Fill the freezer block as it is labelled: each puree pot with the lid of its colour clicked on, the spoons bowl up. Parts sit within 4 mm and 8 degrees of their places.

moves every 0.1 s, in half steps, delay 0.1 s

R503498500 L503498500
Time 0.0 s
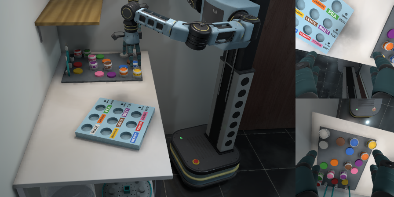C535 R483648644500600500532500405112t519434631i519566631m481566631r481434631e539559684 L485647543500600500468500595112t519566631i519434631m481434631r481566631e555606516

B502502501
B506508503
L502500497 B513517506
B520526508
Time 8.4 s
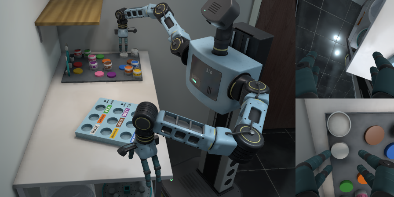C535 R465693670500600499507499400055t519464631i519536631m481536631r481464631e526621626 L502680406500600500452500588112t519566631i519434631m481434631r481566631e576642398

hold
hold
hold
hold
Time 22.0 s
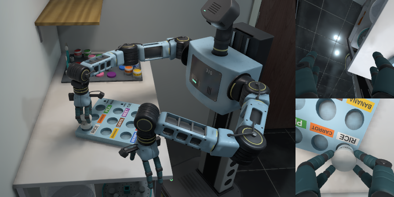C535 R437688482500600500507500400039t519471631i519526630m481525630r481471630e482643543 L503680405500600500452500588112t519566631i519434631m481434631r481566631e577642398

R502508504
R503516505
R503526505
R502528504
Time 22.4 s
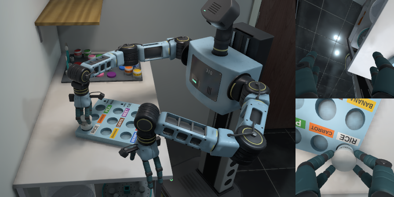C535 R437690482500600500506500400039t519471631i519526630m481525630r481471630e482643544 L503680405500600500452500588112t519566631i519434631m481434631r481566631e577642398

R500528503
R502524501
R502516501
hold
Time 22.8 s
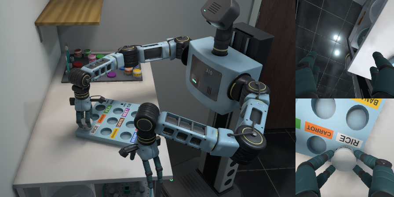C535 R437695482500600500506500400039t519471631i519526630m481525630r481471630e482646544 L503680406500600500452500588112t519566631i519434631m481434631r481566631e577642398

hold
R503500502
hold
hold
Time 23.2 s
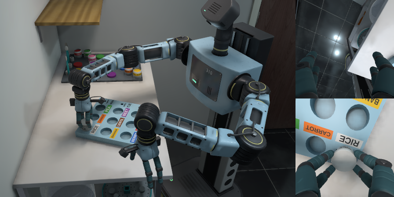C535 R437695482500600500507500400039t519471631i519526630m481525630r481471630e482646544 L503680405500600500452500588112t519566631i519434631m481434631r481566631e577642398

hold
Rt500504499i500494499m500494499r500507499
R502500501t500499500i500499500m500499500r500499500
Rt500498500i500502500m500502500r500498500
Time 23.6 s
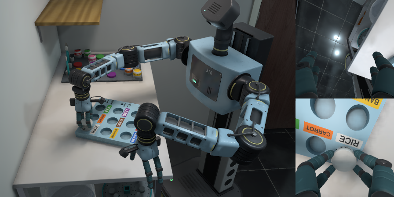C535 R437695482500600500507500400040t519470631i519527630m481526630r481471630e482646545 L503680405500600500452500588112t519566631i519434631m481434631r481566631e577642398

Rt500496500i500504500m500504500r500496500
Rt500494500i500508500m500508500r500494500
Rt500494500i500508500m500510500r500493500
Rt500497500m500507500r500496500
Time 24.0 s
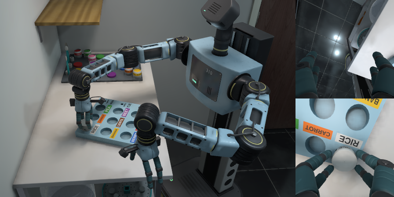C535 R437695482500600500507500400051t519465631i519532631m481531630r481466630e482646544 L503680405500600500452500588112t519566631i519434631m481434631r481566631e577642398

Ri500503500m500503500
Rr500500501
Rm500500501
hold
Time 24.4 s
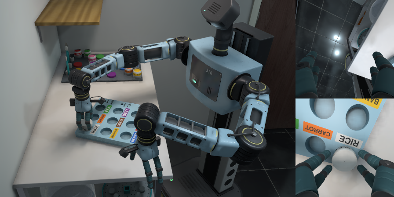C535 R437695482500600500507500400057t519463631i519536631m481536630r481463631e482646545 L503680405500600500452500588112t519566631i519434631m481434631r481566631e577642398

hold
hold
hold
R502500504
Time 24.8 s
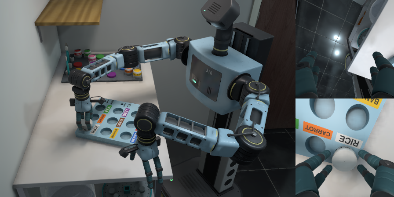C535 R437695482500600500507500400057t519463631i519536631m481536631r481464631e482646545 L503680405500600500452500588112t519566631i519434631m481434631r481566631e577642398

hold
hold
hold
R503486505
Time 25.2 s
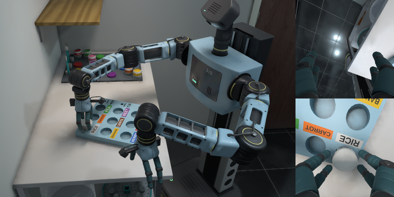C535 R437695482500600500507500400057t519463631i519536631m481536631r481464631e482646545 L503680405500600500452500588112t519566631i519434631m481434631r481566631e577642398

R503472510
R503464522500502500500
R504466541
R503478571500504500500
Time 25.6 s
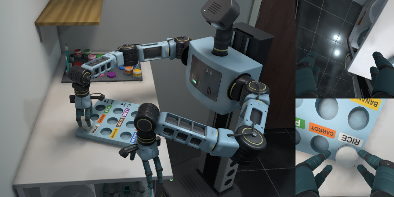C535 R437691484500600500506500400057t519463631i519536631m481536631r481464631e482645546 L503680405500600500452500588112t519566631i519434631m481434631r481566631e577642398

R504490599500506500500
R503500622498508499500
R503502632500508497500
R504502635501508498500
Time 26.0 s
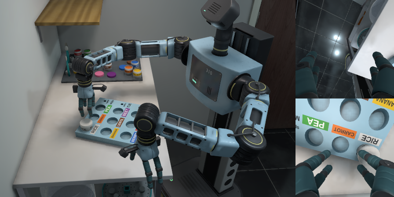C535 R437689501499600499503499400057t519463631i519536631m481536631r481464631e479646562 L503680405500600500452500588112t519566631i519434631m481434631r481566631e577642398

R505502636501508498500
R505502636501508498500
R505502636501508498500
R504502635501508498500
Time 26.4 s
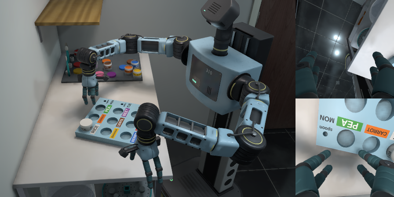C535 R438690524500600499498499400057t519463631i519536631m481536631r481464631e482647583 L503680406500600500452500588112t519566631i519434631m481434631r481566631e577642398

R504504635501510498500
R504502635501508498500
R505502633501508498500
R505502633501508498500
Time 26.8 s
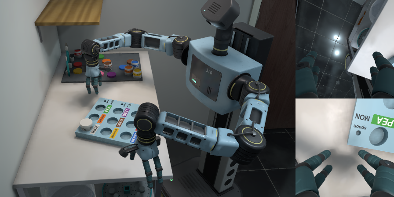C535 R438691547500600499493499400057t519463631i519536631m481536631r481464631e489647600 L503680406500600500452500588112t519566631i519434631m481434631r481566631e577642398

R505502633500508500500
R505502633500508500500
R505500633502508501500
R505502633503508500500
